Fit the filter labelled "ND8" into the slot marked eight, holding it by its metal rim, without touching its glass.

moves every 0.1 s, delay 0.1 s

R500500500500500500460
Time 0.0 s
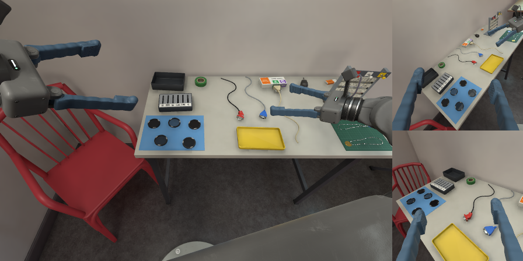C553 R572612370430537561565498576124e641599251 L464561330557546568558537427124e362576258

R498501500500499499460
R494503499500497498460
R486507498500494495500
R477511497500490492500
R469515496499487489468
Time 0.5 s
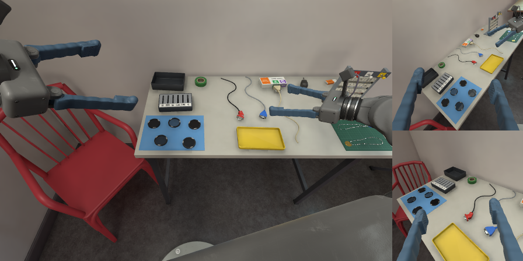C553 R570613370429539558562496579095e642597254 L464561330557546568558537427124e362576258

R464518495499484486500
R460520494499482485500
R459521493499481484500
R461520493499482485500
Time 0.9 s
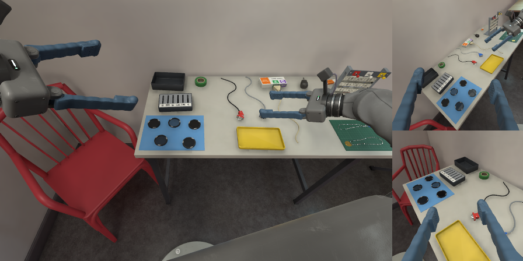C553 R560618369426548547549490587076e645591263 L464561330557546568558537427124e362576258

R465518494500484486500e504459550
R469516495500485487500e499464547
R472516495500486488500e493484540
R474515495499487488500e486510534
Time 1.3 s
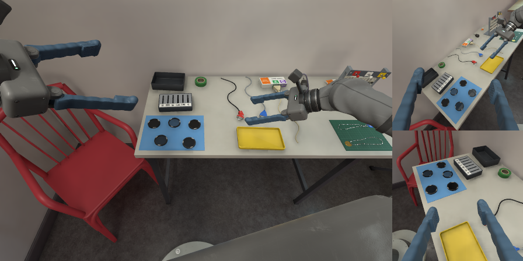C553 R547624367427560533530484594076e646579279 L464561330557546568558537427124e362576258

R472516495499486489500e480528531
R467517495499485487500e474535536
R463518495499483486500
R460519495500482484500
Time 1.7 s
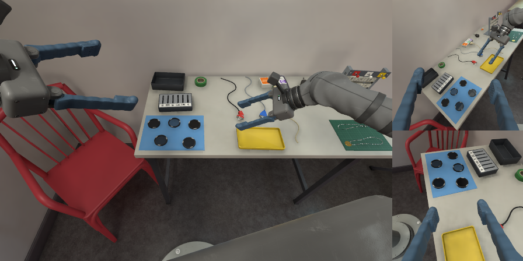C553 R539629365431569522513482597076e641584289 L464561331557546568558537427124e362576258

R459519495500481484500
R459519495500481484500
R459519495500481484500
R459520494500481483500
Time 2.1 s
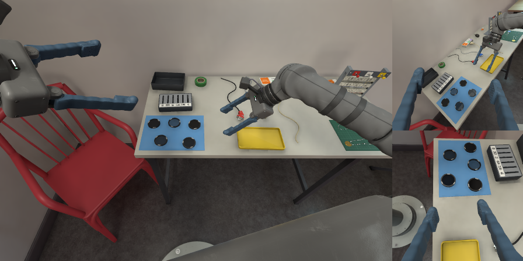C553 R527635363440580509491482598076e628595303 L464561330557546568558537427124e362576258

R459520494500481483500
R460520495500481483500
R460519495499481484500
R460519495499481484500e439506537
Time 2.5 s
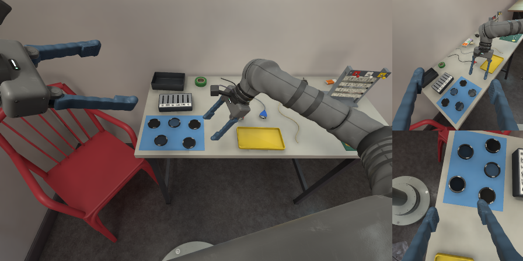C553 R514642361455589498468486594076e612600317 L464561330557546568558537427124e362576258

R461519495500481484500
R463518495500482485500
R466517496500484486500
R473513497500487489500
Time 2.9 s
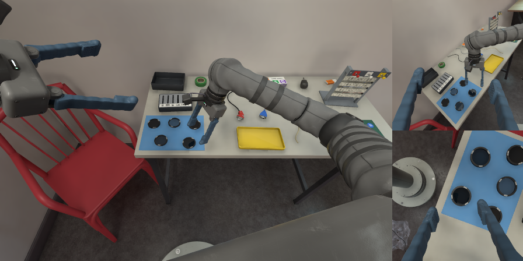C553 R500648359474596489445495584076e589601330 L464561330557546568558537427124e362576258

R480510498500491492500
hold
hold
R498501499501499499500
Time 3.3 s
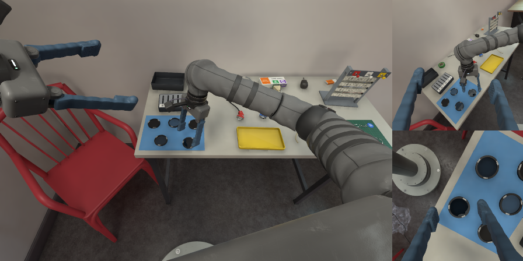C553 R494651359483598487437500578076e581600333 L464561330557546568558537427124e362576258

hold
hold
R500500500500500500500
R500501500500500500487 L500501500500500500460
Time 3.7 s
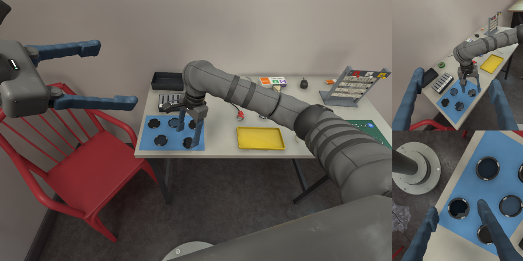C553 R494652358484598487437500577076e580600333 L464561330557546568558537427124e362576258

R500505500500499500500 L501504502498498499460
R500510500500498500500 L502509504496497497460
R501518500500496500500 L504516507494494495460
R501523500499495500500 L505522510491491492460
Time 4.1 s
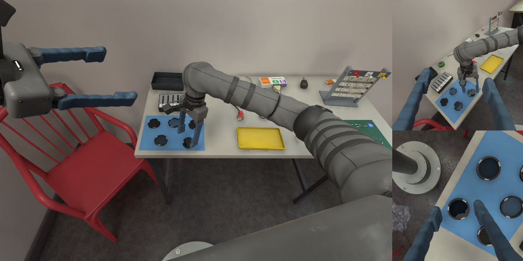C553 R494654358484598487435500576063e580601333 L464563332556546568561533428084e363578259

R501524500e496515491 L506527512490490491460
R501521500500497500500 L506528513489489491460
R500517499 L505524511490491492462
R500511500 L504519509492492494500
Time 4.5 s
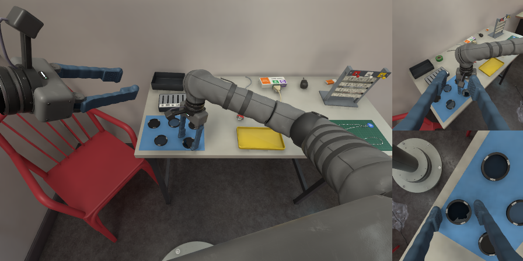C553 R494660358485598485433500574063e579604331 L466570335554548569570520431036e365582261

R500507500 L503512505495495496500
hold
hold
R500503500500500500490
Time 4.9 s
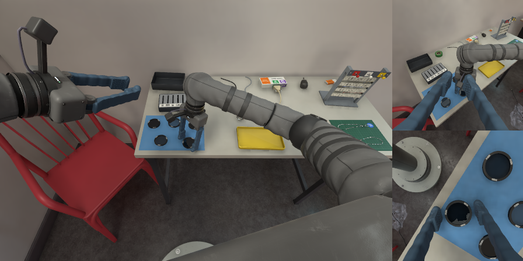C553 R494662358485598486432500573063e578606330 L467574337552550569574513434022e367585262

R500503500500500500490
R500503500500500500490
hold
hold
R500503499500500500492
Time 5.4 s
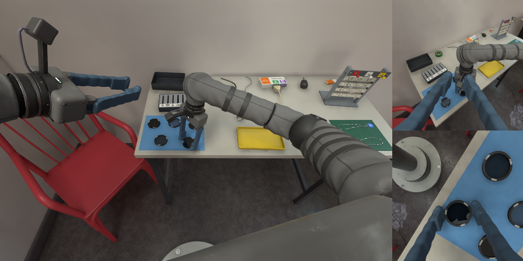C553 R494662359485598486432500573053e578606330 L467574337552550569574513434022e367585262

hold
hold
hold
hold
R500503499500500500504
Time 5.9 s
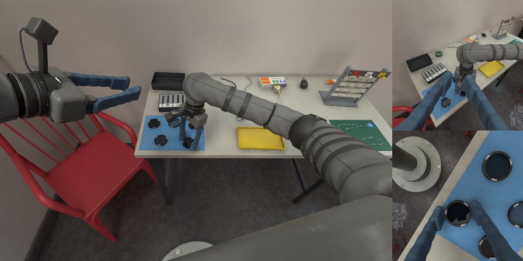C553 R494662359485598486432500573052e578606330 L467574337552550569574513434022e367585263

hold
hold
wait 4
R500501499 L500504502499499499500
R500499499 L501508504497497497500
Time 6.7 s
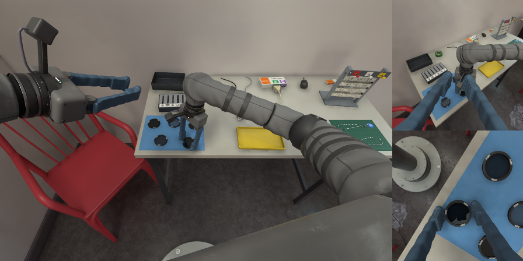C553 R494662358485598486432500573052e578606330 L467574337552550569574513434022e367585262

R500493500499501502500 L503517508493494495500
R499487501499501504500 L505524511490491492500
R498478504499501509500 L507532515487488490500
R496473505499501514500 L508536517486486488500
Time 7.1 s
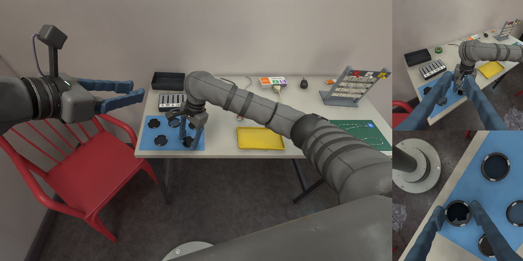C553 R494660358483597486433499574052e579605330 L468579339551552569579504439022e369588263

R495470507499501519500 L509539517485485487500
R494470508498502523500 L509539517484485487500
R493472510498502525500e522513482 L509540517484484487500
R493476511498502526500 L509540518484484487500
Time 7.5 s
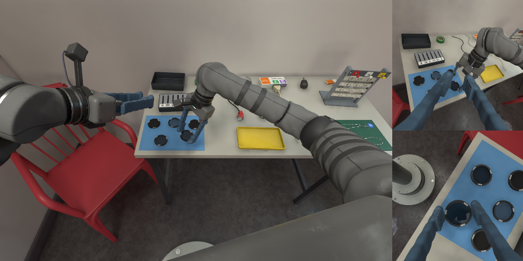C553 R492650361460590484436485575052e587606327 L471593345547557567587481455022e376598267

R493479512499502525500 L509540517484484487500
R493481512499502525500 L509540518484485487500
R493481512499502525500 L509540518484485487500
R493481512499502526500 L509540518484485488500
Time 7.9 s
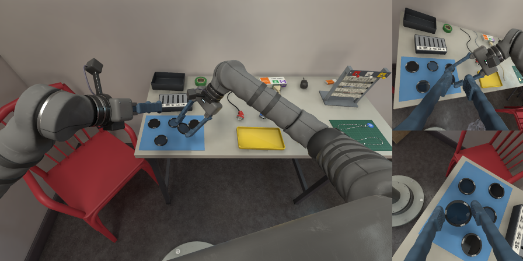C553 R490643364437576484443470577052e591612321 L473605351545561565589461475022e383606268

R493481513499502526500 L510540518485485488500
R493482513498502526500e498521480 L510539518486486489500
R494482512498502524500e494521482 L512538519488488490500e520515504
R495484511499503522500 L513536521490490492500e517510506
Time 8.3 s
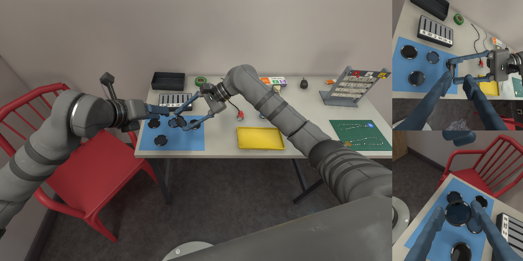C553 R487637368419556483455458578052e592618315 L477618357544566561585448495022e391613269

R496487509499502517500 L515533522
R497491506499502513500 L515529522
R499494504 L514523518
L510516513
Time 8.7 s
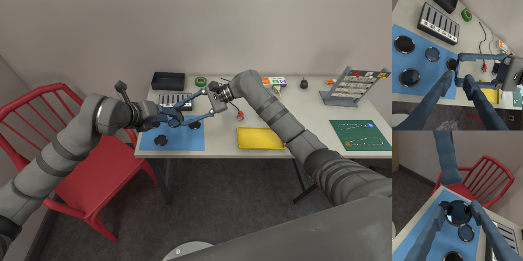C553 R486634370411543484463452580052e590621313 L481626363543567560583444502022e395615271

L506509508
hold
hold
hold
